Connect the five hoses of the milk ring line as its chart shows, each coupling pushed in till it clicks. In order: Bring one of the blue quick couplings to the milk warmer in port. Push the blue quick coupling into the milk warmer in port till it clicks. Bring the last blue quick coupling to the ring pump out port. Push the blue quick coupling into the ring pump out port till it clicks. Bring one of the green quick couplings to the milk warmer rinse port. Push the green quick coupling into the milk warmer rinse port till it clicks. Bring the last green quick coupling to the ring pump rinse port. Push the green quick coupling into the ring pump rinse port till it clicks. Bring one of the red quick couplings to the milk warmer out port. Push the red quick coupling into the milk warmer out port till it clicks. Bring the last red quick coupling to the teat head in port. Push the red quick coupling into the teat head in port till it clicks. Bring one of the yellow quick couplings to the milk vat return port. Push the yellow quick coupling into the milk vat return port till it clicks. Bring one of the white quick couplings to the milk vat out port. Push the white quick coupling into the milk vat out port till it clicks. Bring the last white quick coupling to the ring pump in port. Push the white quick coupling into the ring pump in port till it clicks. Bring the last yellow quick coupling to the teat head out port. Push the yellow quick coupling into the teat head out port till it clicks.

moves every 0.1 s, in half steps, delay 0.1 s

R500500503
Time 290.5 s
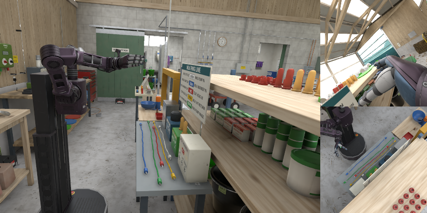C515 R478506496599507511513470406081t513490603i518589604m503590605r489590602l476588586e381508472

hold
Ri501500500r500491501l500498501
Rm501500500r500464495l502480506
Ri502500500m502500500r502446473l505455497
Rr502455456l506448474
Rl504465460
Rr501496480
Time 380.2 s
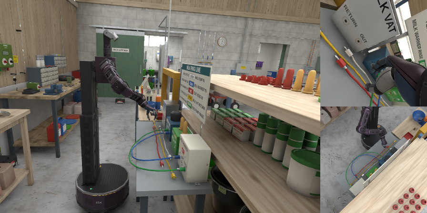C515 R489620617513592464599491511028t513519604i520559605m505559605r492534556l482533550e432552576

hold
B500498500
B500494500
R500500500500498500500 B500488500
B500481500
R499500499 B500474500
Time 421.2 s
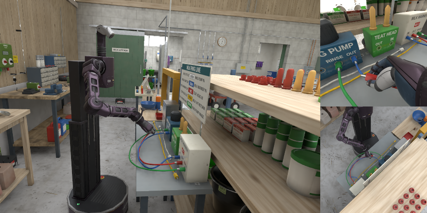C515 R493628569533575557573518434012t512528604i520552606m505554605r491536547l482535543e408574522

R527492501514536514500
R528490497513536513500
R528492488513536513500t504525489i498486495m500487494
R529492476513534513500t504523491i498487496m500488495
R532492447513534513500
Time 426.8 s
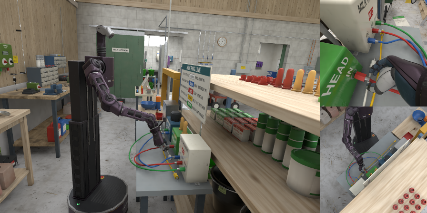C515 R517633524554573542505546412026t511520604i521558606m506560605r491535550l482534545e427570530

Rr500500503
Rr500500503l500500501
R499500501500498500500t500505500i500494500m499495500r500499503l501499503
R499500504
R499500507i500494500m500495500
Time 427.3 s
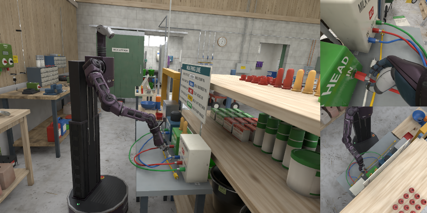C515 R517633524554573542506547412021t512523604i520556606m505556605r491534555l482533549e427570530

Rt500504500i500494500m500495500
Rt500504500i500494500m500495500
Ri500494500m500495500
Rt500504500i500493500m500495500
Rt500501500i499498499m500495500
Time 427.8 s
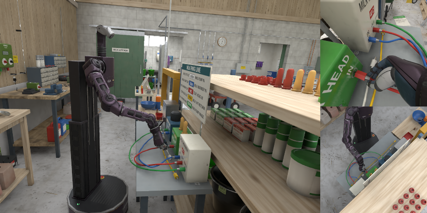C515 R517633524554573542506547412008t512528604i521548606m505549605r491534555l482532550e427570530

Rt500499500i499499499m500495500
Rm500494500
Rm500494499
Rm500493500
R500498506t501514496i499494498m499494496
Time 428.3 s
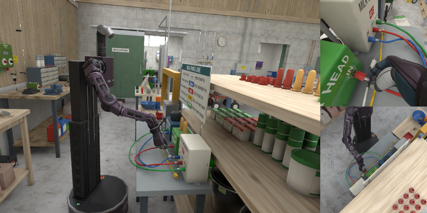C515 R517633524554573542506547412007t512525605i520546605m506543606r491534555l482532550e427570530

Rt504534484i496484493m498485490r500500498l500501498
Rt505538481i496482492m498483488l501500498
Rt504531485i496489494m498485490r500500497
Rt504526489i495494497m499486492l500500498
Rt503521493i498494498m499488494r500500498
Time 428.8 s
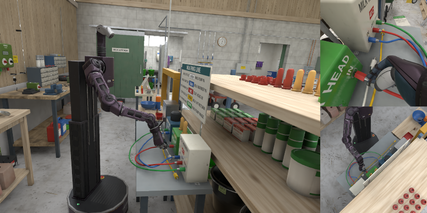C515 R517633524554573542506547412002t512528605i519541604m505543606r491534553l483532548e427570530

R501500501t502515495i500496499m499491495r500501498l500501499
R504500496t501511497i500499500m500493497r500501499
R507500496i499499500m499492497r500500501l500500501
R513498501
R518496504
R524496507
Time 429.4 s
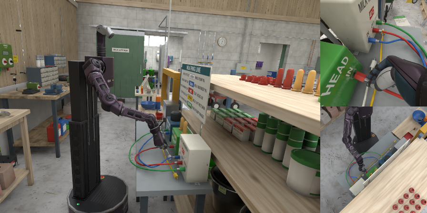C515 R518633523553573542506547412003t511526605i519540604m505542607r492534552l482533547e428570530

R530496510501500499500
R534496514501500499500
R541494515
R547494518
R545496519
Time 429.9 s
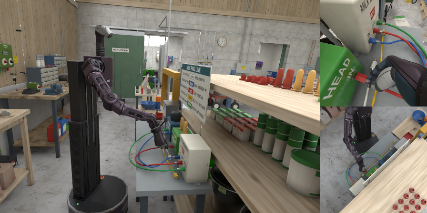C515 R519632523553574542505547412003t508526605i518539604m505542607r492534553l482533547e432569533

hold
R526500517
R506502511
R500504508
R502504510
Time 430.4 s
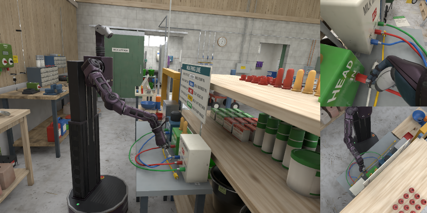C515 R520632523553574542506547412003t509526605i518539604m505543607r492534553l482533547e432569533

hold
hold
R503502508m499493496l501500501
R503500506t504507498i501504501m500499498r500500501
R501500504t504498499i502513501m500509498r500500502
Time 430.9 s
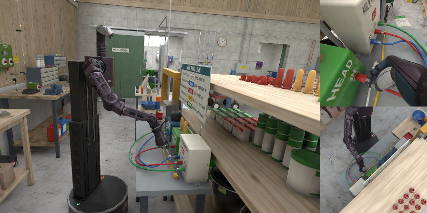C515 R520632523553573543506547412003t509527605i519540605m505543607r492534553l482533548e430570532

Rt504493500i502518502m500515499l500500502
Rt503491500i501518501m500515499r500500502
Rm500510500
Rt500497500i499504499m500503500
hold
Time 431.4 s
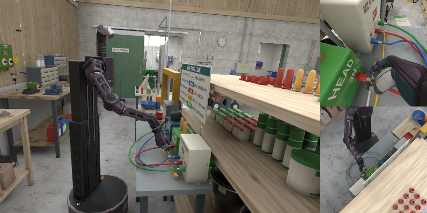C515 R520632523553573543506547412027t513520604i520559606m505559605r492534555l482533550e430570532

Ri500499500
hold
hold
R497498500
hold
hold
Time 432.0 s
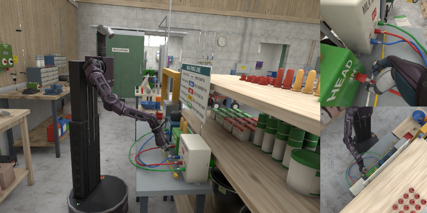C515 R520632523553573543506547412028t513519604i520559606m505559605r492534555l482533550e430570531

hold
hold
Re504486490
Re508474483
R499498501e511466480
Re513468482
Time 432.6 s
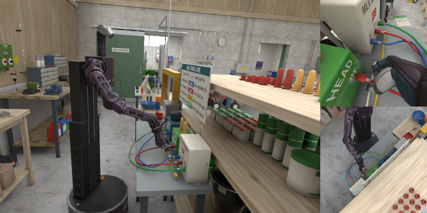C515 R520632523554573543506547412028t513519604i520559606m505559605r492534555l482533550e431567530

Re514468486
Re514468489
Re517468491
Re517468491
Re518468496
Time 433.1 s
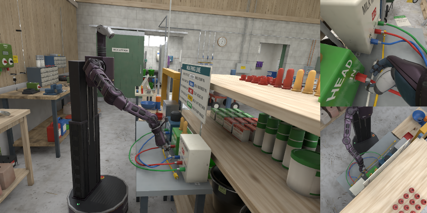C515 R520632523554573543506547412028t513519604i520559606m505559605r492534555l482533550e434559527

Re518468498
Re517474500
hold
hold
hold
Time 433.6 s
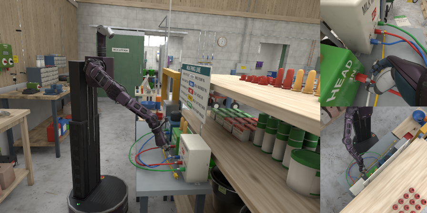C515 R520632523554573543506547412028t513519604i520559606m505559605r492534555l482533550e438553526

R496494501500498500500
R484474502499494499500
R473454499496488496500
R467452502493480493500
R468464505491472492500
R472476509491466492500
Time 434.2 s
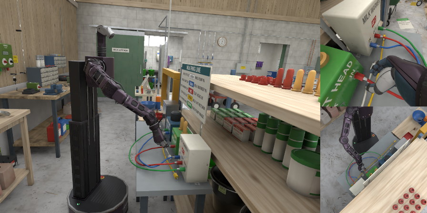C515 R516626522552573545514545412028t513519604i520559606m505559605r492534555l482533550e433548519

R475482509490464490500
R476486510490464490500e476484479
R479488513490462490500
R483490514489462489500
R486492514489462489500
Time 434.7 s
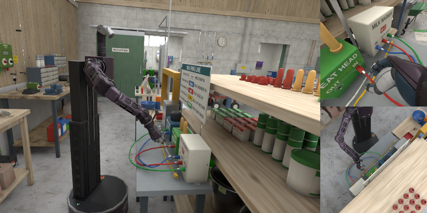C515 R509621525543573553543535417028t513519604i520559606m505559605r492534555l482533550e425544512

R489494517490464490500
R492494520490464490500
R493496521490464490500
R496496521489464489500
R497496523489464489500
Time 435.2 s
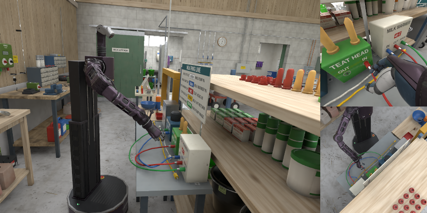C515 R507620529532575558570523433028t513519604i520559606m505559605r492534555l482533550e423542511

R496498521487464490500
R496498521489464492500
R497498523490464490500
R497496525490462490500
R496496524489462489500
